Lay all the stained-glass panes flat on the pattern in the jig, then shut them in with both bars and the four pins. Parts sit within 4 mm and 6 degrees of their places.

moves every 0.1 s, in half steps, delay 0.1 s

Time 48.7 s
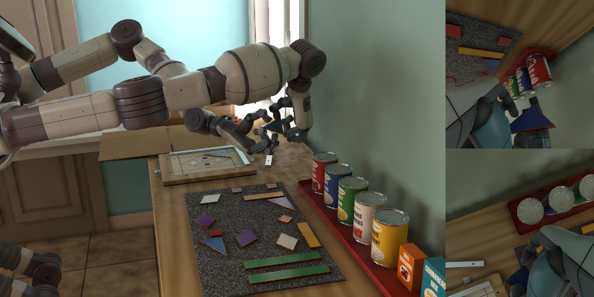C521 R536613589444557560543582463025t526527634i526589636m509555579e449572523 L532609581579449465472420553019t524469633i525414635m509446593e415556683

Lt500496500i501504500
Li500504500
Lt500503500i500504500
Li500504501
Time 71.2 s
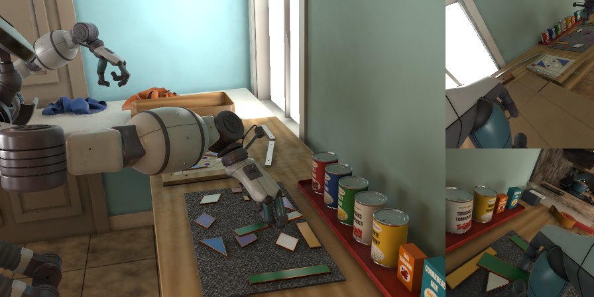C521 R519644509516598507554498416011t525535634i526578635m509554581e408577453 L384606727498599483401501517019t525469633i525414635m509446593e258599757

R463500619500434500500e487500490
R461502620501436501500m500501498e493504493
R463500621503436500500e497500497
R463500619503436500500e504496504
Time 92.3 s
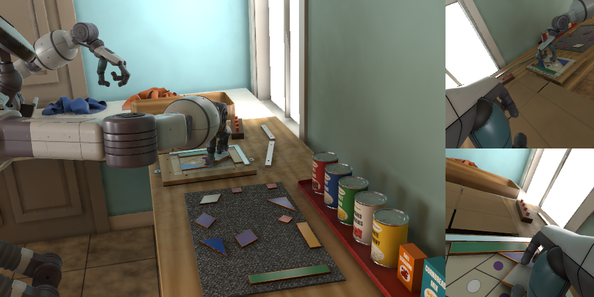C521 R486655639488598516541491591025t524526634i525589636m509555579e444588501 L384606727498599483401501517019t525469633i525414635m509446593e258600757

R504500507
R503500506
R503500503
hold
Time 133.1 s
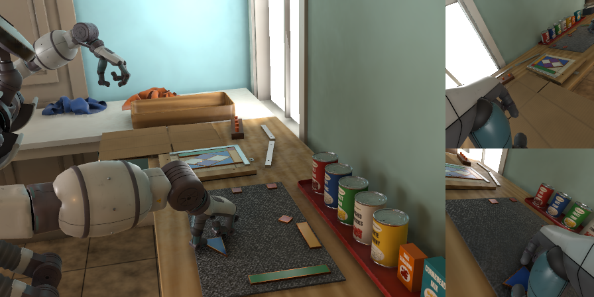C521 R485659510490598514579499561025t524527634i525589635m509555581e372593432 L384606727498599483401501517019t525469633i525414635m509446593e258599757

Rm500501498
hold
hold
R500494500
R500482503
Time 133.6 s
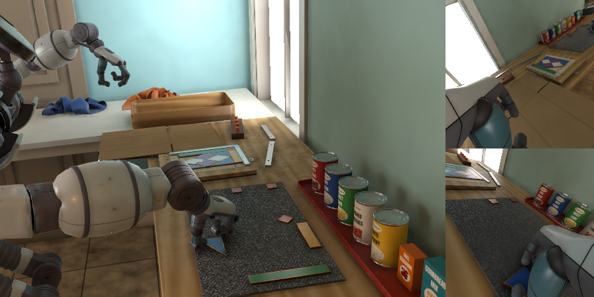C521 R485659510490598514579499561025t524527634i525589635m509556579e372593432 L384606727498599483401501517019t525469633i525414635m509446593e258599757

R497462517500494500500
R493450535500488500500
R486454571500476500500
R477470602500466500500
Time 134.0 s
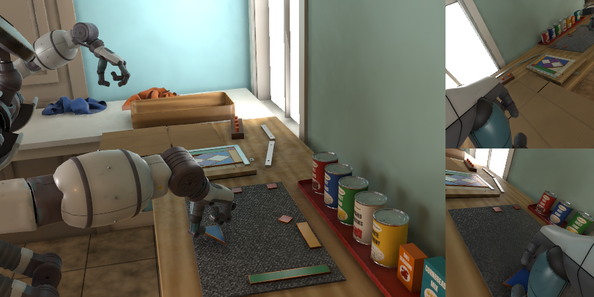C521 R483650517489598513573499568025t524527634i525589635m509556579e375591433 L384606727498599483401501517019t525469633i525414635m509446593e258599757

R475486623500458500500
R473498629500456500500e580466539 Le499500501
R471500633500454500500e585462548
R473498631500456500500e589464556
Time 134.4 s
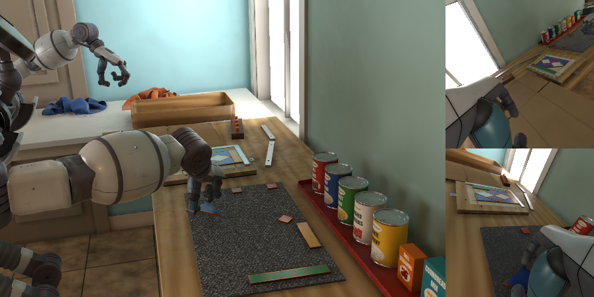C521 R478648544486599508548499588025t524527634i525589635m509556579e391585441 L385606727498599483401501517019t525469633i525414635m509446593e258599757

R470502631501456501500e593474563
R473498631501456501500e593478568
R471500630501456501500e593480577
R471500630501456501500e594484587
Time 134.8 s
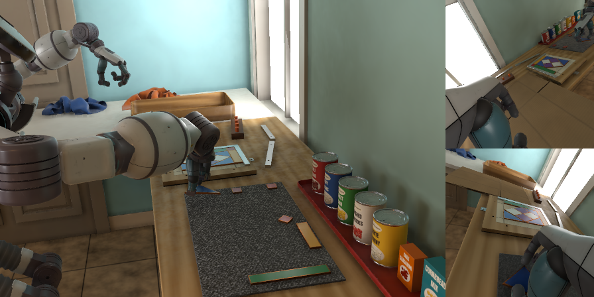C521 R471649571483599503517500598025t524527634i525589635m509556579e411580455 L384606727498599483401501517019t525469633i525414635m509446593e258600757

R470500631500456500500e593486597
R470500631500454500500e591488606
R470500631500456500500e586496615
R470500631501456501500e579500616
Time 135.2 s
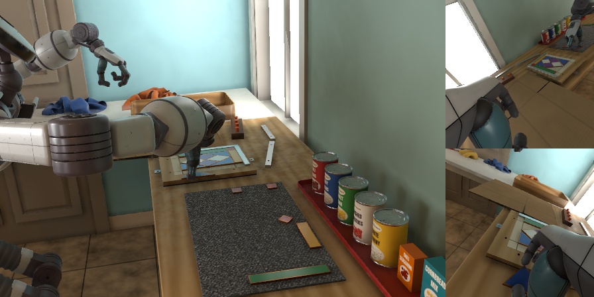C521 R465649599483599496484501599025t524527634i525588635m509556579e430578477 L384606727498599483401501517019t525469633i525414635m509446593e258600757

R470500631503456500500e573506625
R470500631501456499500e566506632
R468498630501456499500e559504642
R470504623500458500500e549512640
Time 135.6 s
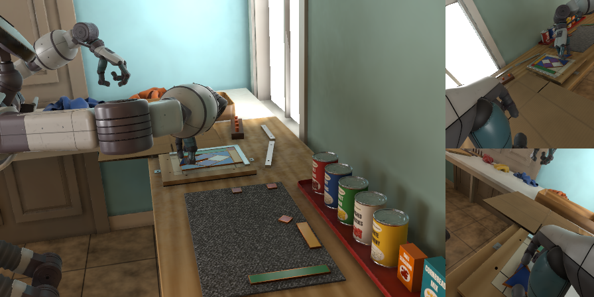C521 R459649626485599492453500588025t524527634i525588635m509556579e445578506 L384606727498599483401501517019t525469633i525414635m509446593e258600757

R476506603500466500500e535514620
R481512575500476500500e522512593
R490518538501486499500
R497520514
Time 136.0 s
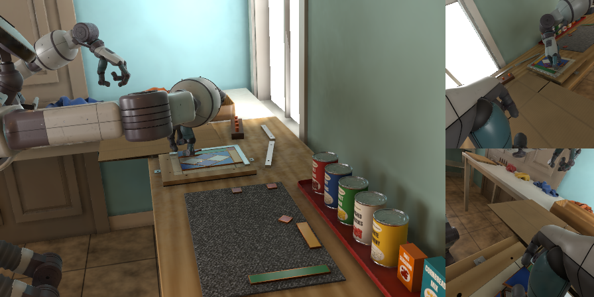C521 R455651643487598488437501577025t524527634i525589635m509556579e450581526 L384606727498599483401501517019t525469633i525414635m509446593e258600757

hold
R501504499
R500500500500500500500
hold
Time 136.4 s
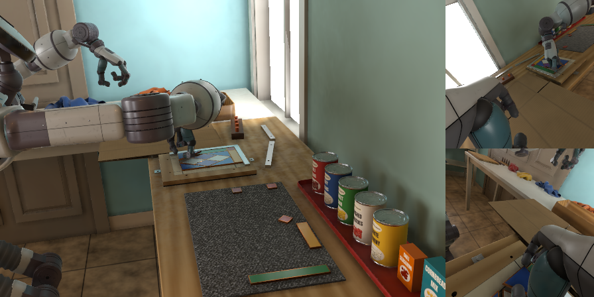C521 R455653643487599489436501577025t524527634i525588635m509556579e450582526 L384606727498599483401501517019t525469633i525414635m509446593e258600757

R500500500
R501506499
R501510499499500501500
R500512500
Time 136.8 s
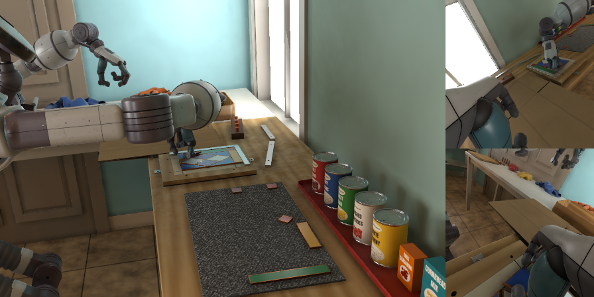C521 R455654643487598489436501577025t524527634i525588635m509556579e451583526 L384606727498599483401501517019t525469633i525414635m509446593e258600757

R501510501497498500500
R504504501
R507500501
hold
